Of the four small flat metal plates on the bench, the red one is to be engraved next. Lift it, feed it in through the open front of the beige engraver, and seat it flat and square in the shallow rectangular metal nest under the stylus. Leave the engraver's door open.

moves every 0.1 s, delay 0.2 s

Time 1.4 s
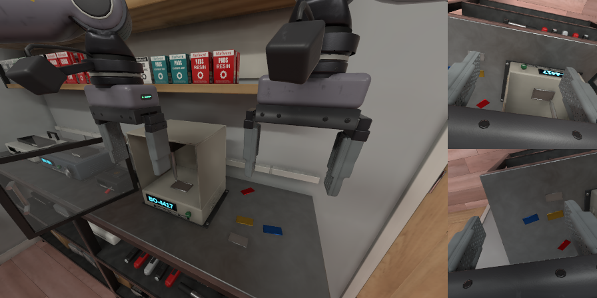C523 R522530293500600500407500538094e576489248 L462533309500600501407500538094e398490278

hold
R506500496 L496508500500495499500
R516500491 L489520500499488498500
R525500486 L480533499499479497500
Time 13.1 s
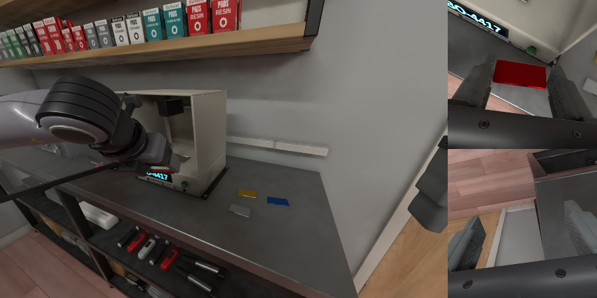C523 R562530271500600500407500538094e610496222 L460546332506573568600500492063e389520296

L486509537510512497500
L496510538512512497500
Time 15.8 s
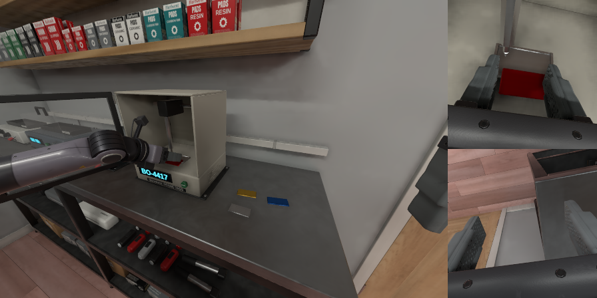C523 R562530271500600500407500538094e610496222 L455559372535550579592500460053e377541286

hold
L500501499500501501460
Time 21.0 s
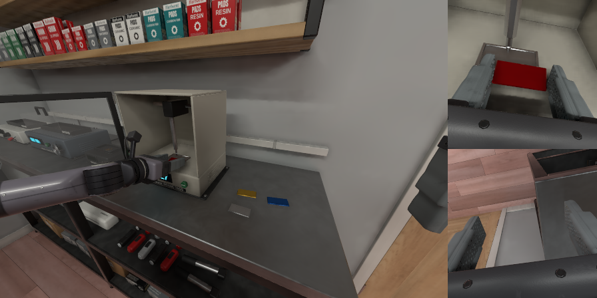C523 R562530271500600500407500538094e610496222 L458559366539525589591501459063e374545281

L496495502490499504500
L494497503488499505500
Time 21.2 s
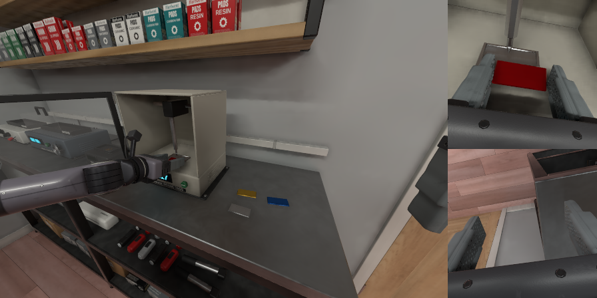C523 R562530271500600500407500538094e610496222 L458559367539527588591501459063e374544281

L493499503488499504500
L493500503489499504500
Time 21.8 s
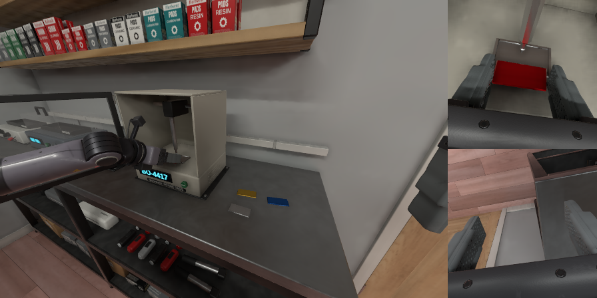C523 R562530271500600500407500538094e610496222 L454558368534550580592500461063e376542284

L501501501
L502503504499499501500
L503503507
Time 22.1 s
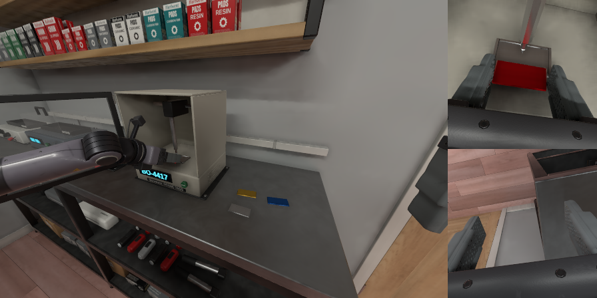C523 R562530271500600500407500538094e610496222 L454558368534549580592500461063e376542284

L503501509
L503500509
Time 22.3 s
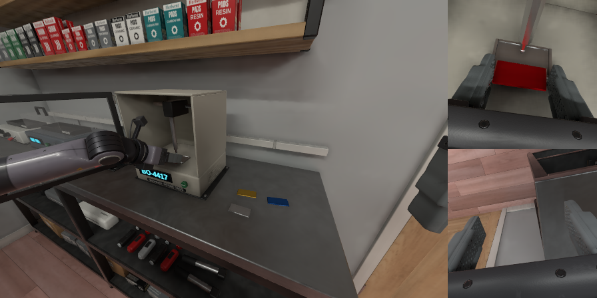C523 R562530271500600500407500538094e610496222 L455559370533551580592501461063e377541286

L504500510
L504500510
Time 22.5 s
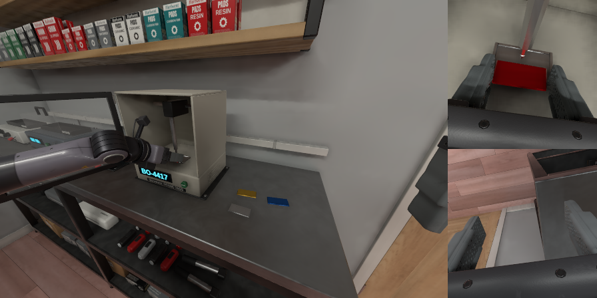C523 R562530271500600500407500538094e610496222 L456559371533551580592501461063e377540287

L503500508
L502500505
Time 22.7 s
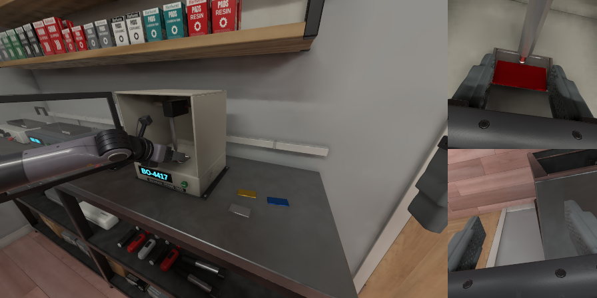C523 R562530271500600500407500538094e610496222 L457559374533551580592500461063e378540288

L501500503
hold
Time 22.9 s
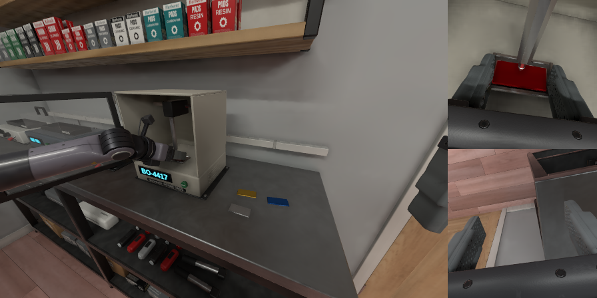C523 R562530271500600500407500538094e610496222 L457559375533551580592500461063e380539290

hold
hold
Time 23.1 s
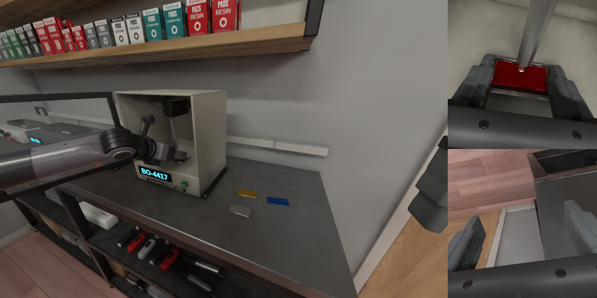C523 R562530271500600500407500538094e610496222 L457559376533551580592500462063e380539290

hold
hold
hold
L499500500
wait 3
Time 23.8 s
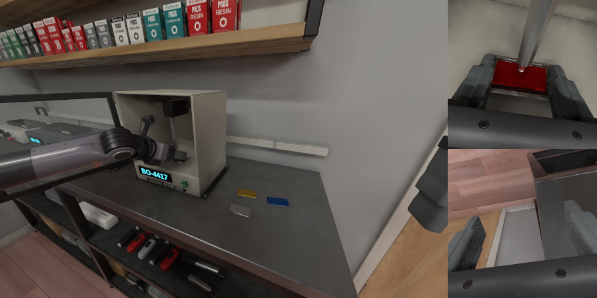C523 R562530271500600500407500538094e610496222 L457559376533551580592500461063e380539290

L500500500500500500513
hold
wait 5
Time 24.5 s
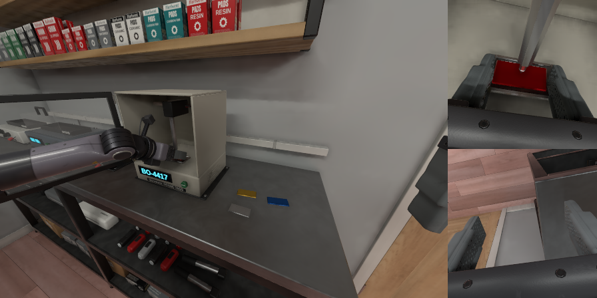C523 R562530271500600500407500538094e610496222 L457559376533551580592500461063e380539290

hold
hold
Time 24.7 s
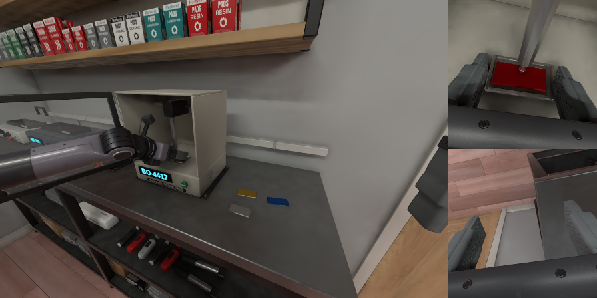C523 R562530271500600500407500538094e610496222 L457559376533551580592500461076e380539290

hold
L497495492
L493489482500500500507
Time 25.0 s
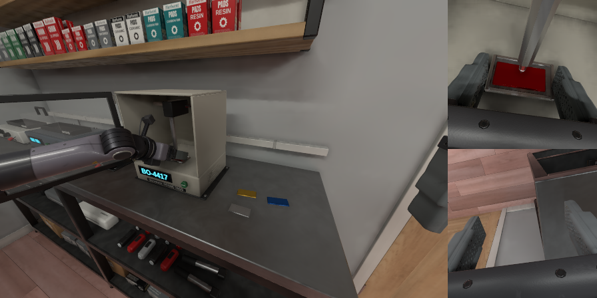C523 R562530271500600500407500538094e610496222 L457559376533551580592500461076e380539290

L488483472
L485480464500501500514
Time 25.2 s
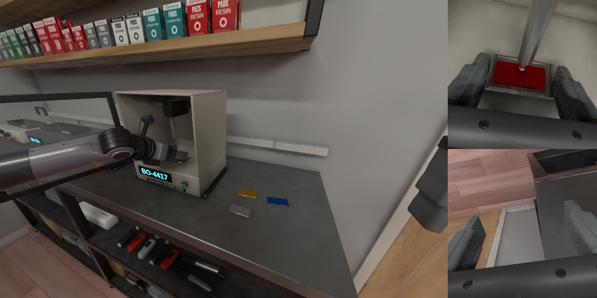C523 R562530271500600499407500538094e610496222 L456558373533550580592500462076e378540287

L484478460
L484478461500500500514
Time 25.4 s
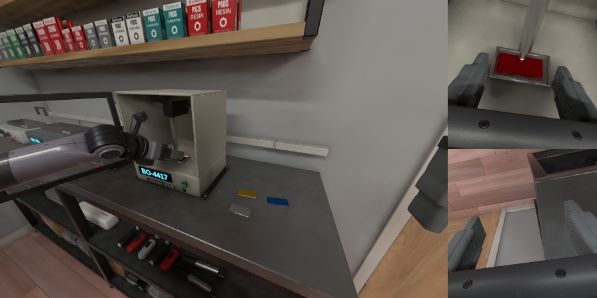C523 R562530271500600499407500538094e610496222 L454555368533550580592500462076e376541285

L487483469e494514482
L491489478e497512489
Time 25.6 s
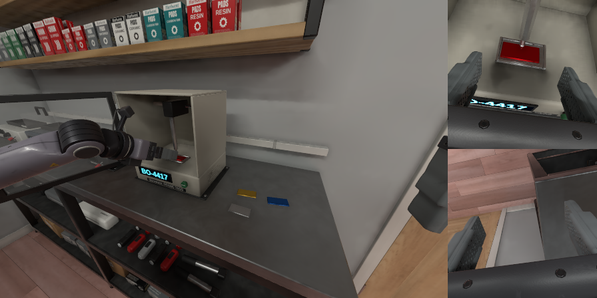C523 R562530271500600499407500538094e610496222 L450550360534550580592500461090e373544279

L496495489499501500500
L499498497
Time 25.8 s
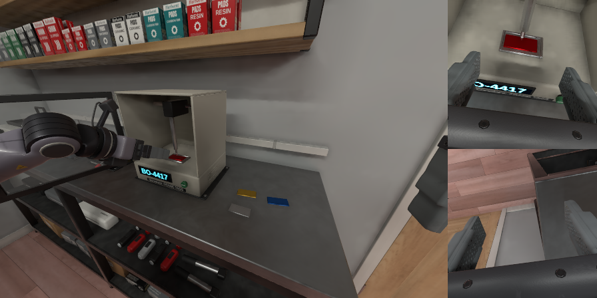C523 R562530271500600499407500538094e610496222 L447545352533550580592501462094e371547274

L500500500
hold
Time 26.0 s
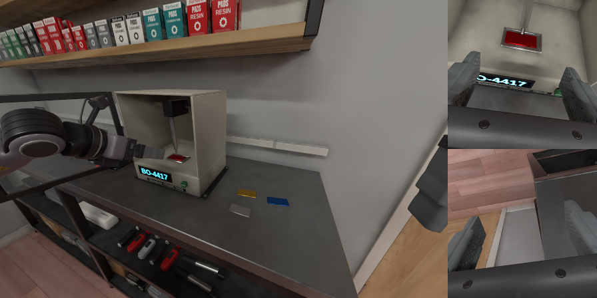C523 R562530271500600500407500538094e610496222 L446544349533550580592500461094e371549273

hold
hold
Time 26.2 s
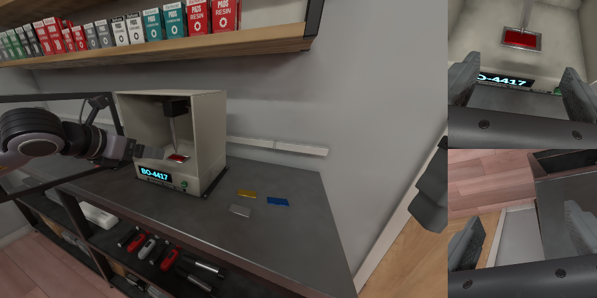C523 R562530271500600500407500538094e610496222 L446544349534550580592500461094e371549273

hold
hold
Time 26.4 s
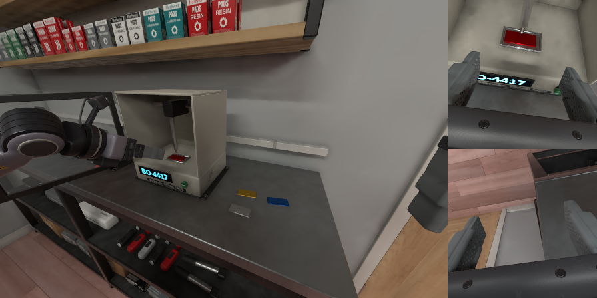C523 R562530271500600500407500538094e610496222 L446544349534550580592500461094e371549273

hold
hold
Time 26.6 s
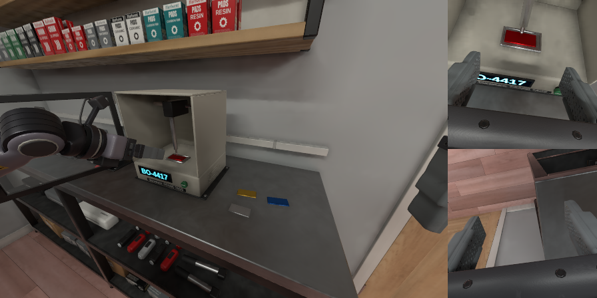C523 R562530271500600500407500538094e610496222 L446544349534551579592500461094e371549273

hold
hold
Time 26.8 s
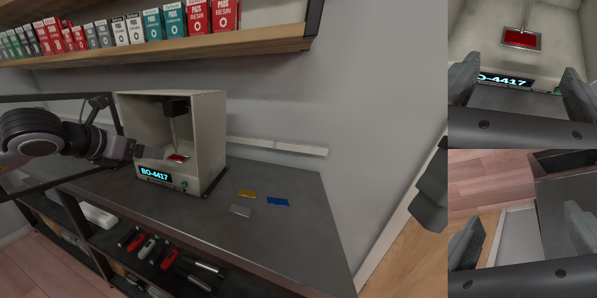C523 R562530271500600500407500538094e610496222 L446544349534551579592500461094e371549273

done
